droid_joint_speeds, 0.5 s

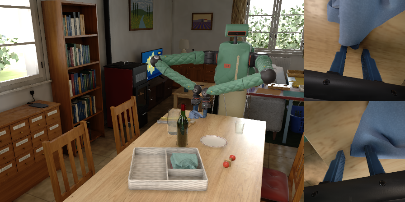R joints 90 58 -125 135 61 -66 4, 492 -244 24, 3 0 -100, 98 -18 3, 38. L joints 87 12 -114 111 76 -68 12, 562 -139 25, 2 0 -100, -100 1 -2, 28. Torso joints 695. Base. Camera 2655 320 811, -87 -40 -30, -42 91 0

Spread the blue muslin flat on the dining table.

[-0.02, -0.01, -0.02, -0.02, -0.03, 0.02, 0.01, 0.66, -0.03, -0.01, -0.02, -0.03, -0.02, 0.02, 0.00, 0.75, 0.000, 0.000, 0.000, 0.000]
